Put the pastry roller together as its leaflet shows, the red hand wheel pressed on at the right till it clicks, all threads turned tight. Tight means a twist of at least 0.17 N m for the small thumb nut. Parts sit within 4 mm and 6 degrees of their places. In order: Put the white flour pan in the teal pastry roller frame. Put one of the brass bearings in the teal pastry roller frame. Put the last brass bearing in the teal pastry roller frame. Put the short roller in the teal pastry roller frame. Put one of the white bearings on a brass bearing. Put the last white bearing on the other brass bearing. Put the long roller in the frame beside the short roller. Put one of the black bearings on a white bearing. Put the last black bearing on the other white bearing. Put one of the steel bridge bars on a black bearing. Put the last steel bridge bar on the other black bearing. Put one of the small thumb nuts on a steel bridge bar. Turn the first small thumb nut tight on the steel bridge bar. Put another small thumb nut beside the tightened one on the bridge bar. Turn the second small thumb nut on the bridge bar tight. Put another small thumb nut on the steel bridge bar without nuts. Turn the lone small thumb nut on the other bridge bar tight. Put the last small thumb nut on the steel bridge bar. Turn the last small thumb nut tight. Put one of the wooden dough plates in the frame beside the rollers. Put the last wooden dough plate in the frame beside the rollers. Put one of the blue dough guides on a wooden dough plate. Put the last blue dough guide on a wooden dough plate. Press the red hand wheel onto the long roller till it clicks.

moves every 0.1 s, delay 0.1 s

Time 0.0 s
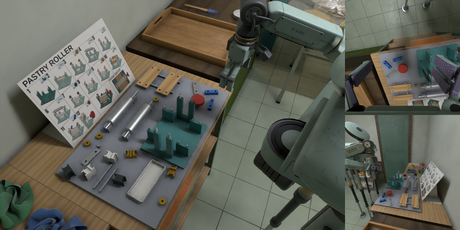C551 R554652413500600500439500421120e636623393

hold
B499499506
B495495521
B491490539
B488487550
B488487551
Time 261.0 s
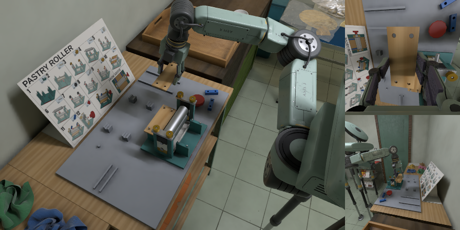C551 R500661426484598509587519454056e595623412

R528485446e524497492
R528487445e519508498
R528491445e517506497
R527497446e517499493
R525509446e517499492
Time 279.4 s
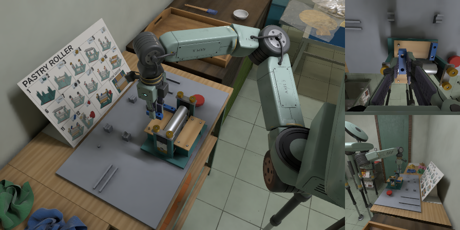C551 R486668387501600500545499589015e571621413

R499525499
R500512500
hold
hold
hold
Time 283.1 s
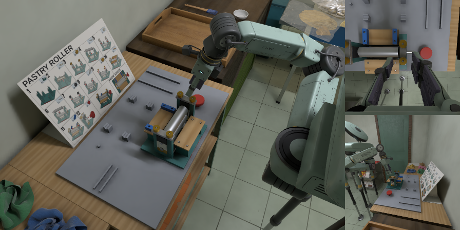C551 R521658409472595515547500588041e618634408

R541529535505500510514
R533537534505500509500
R522544532505500507515
R503550526503500504500
R487549518501500502513
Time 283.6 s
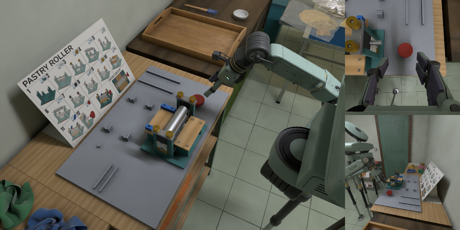C551 R538676426457587522546500589065e641664394

R482543513
R485531508
R491516504
R495506501
hold
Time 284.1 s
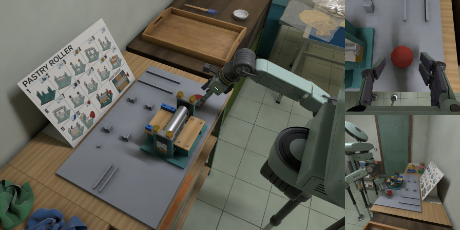C551 R531693431456587522546501589074e639676394

hold
R495510502501500500500
R490519504
R490520504
R492514503
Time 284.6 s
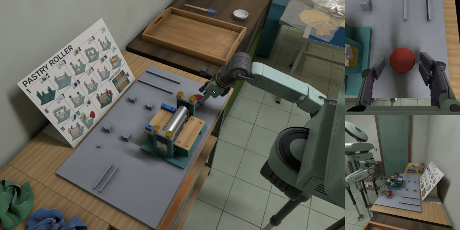C551 R529698432456587523546500589074e637677395

R496507502
hold
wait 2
R500500500500500500471
hold
hold
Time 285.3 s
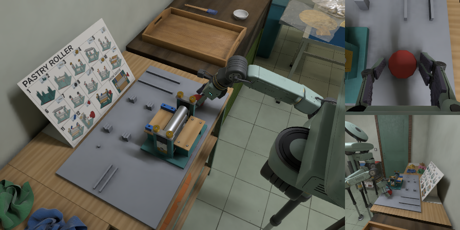C551 R527701433456587523546500589074e636679396

hold
hold
hold
hold
hold
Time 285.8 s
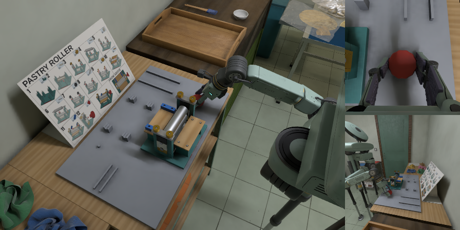C551 R527701433456587523546500589056e636679396

hold
hold
R500493500496502501500
R500486500491505502500
R500485500482511503500
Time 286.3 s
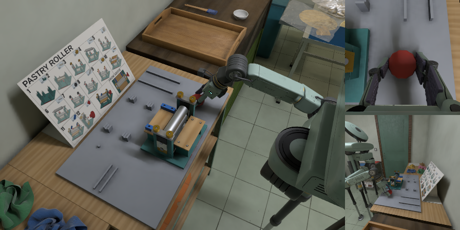C551 R527699433455587521548504588056e636679396

R500488500475515504500
R500490500470517503500
R500490500469518502500
R499490501469518501500
R499490501469518499500
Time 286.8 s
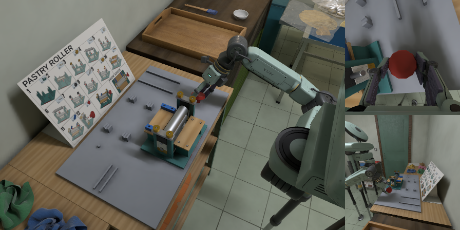C551 R527693433453588492568543559056e631676401

R500490501469517497500e486498510
R499490501470516496500
R499490501469516494500
R498490501469515492500
R497491499469514491500
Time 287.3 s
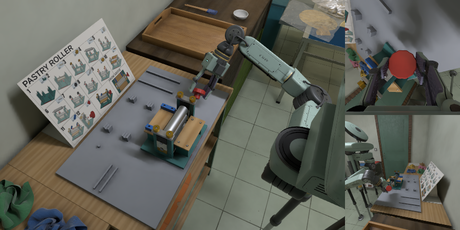C551 R527687433451577459583556506056e624674406

R497492497469513490500
R496493495470512489500
R495495493470512488500
R495498492475509489500
R496499493479506491500
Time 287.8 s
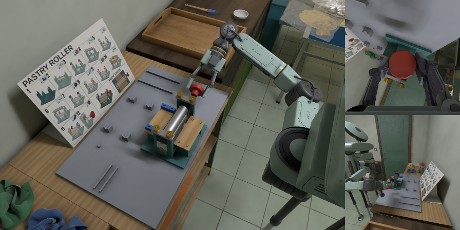C551 R525684431451556433587529461056e617672410

R498499496488503495500
hold
hold
hold
R499500498501500499500
R498500495502500499500
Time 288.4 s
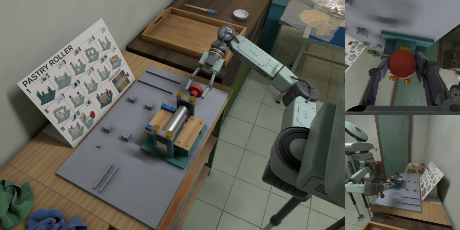C551 R524684430452549427587518454056e615673411

R497500493
R497500493
hold
R499500499
hold
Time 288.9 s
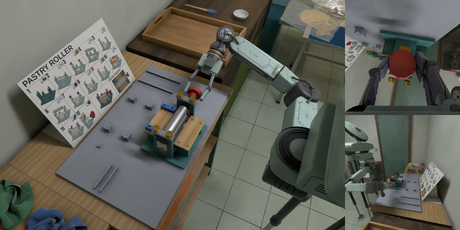C551 R523684427452551428587518454056e616673411

hold
R500500499
R499500498
R498500496
R497500495
R497500494
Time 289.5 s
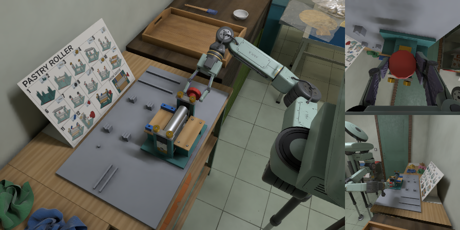C551 R522684426452551428587518455056e616673410

R497500495
R497500494
R498500495
R498500495
R497500495
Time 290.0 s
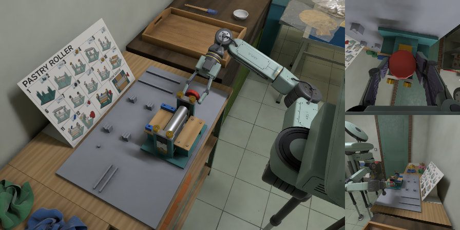C551 R521684423452551428587518454056e617674410

R497500494
R497500495
R498500495
hold
R499500497
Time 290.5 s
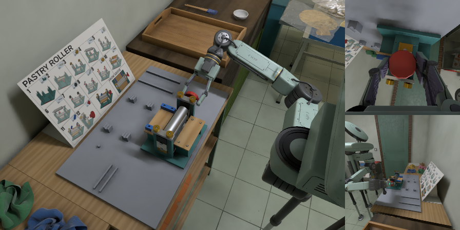C551 R520684421452550428587518454056e617674410

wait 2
R500500500
R502500503
R503500505
R503500506
R502500504
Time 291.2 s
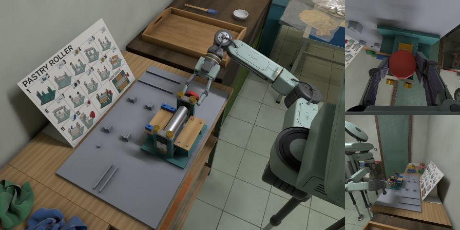C551 R520684422452550428587518454056e617674410

hold
hold
R500500500
R499500498
R499500497
R498500497500500500518
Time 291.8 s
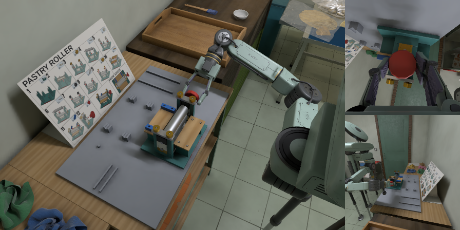C551 R520684422452550428587518454056e617674410

hold
hold
hold
hold
hold
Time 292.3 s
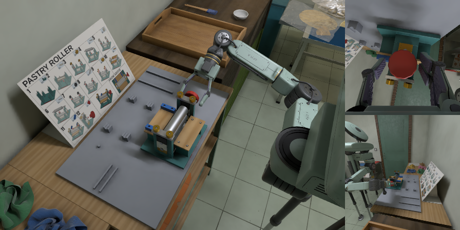C551 R520684421452550428587518454074e617674410

R501499502
R506493509
R512487517
R516483524
R517482526
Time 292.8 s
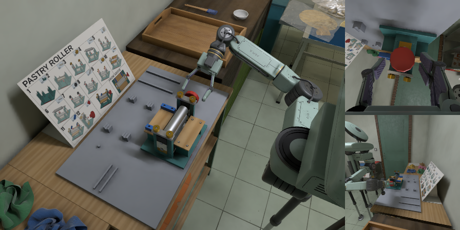C551 R523680426452550428587518454074e617672410

R515483524
R513486519
R507493510
R502498504
hold
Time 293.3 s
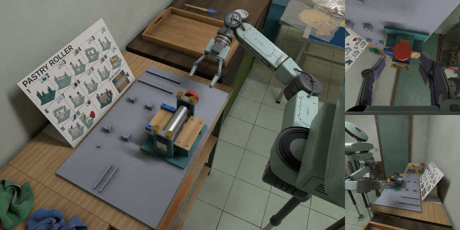C551 R529674435452550428587518454074e615666412

hold
hold
hold
hold
hold
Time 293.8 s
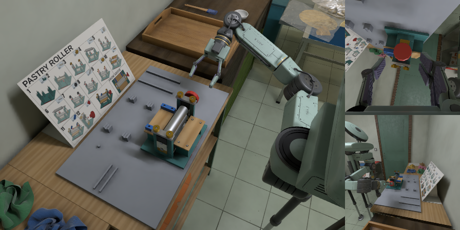C551 R529674436452550428587518454074e614666412

hold
hold
hold
hold
hold
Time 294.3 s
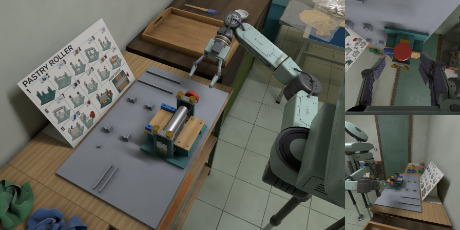C551 R529674436452550428587518454074e615666412

done
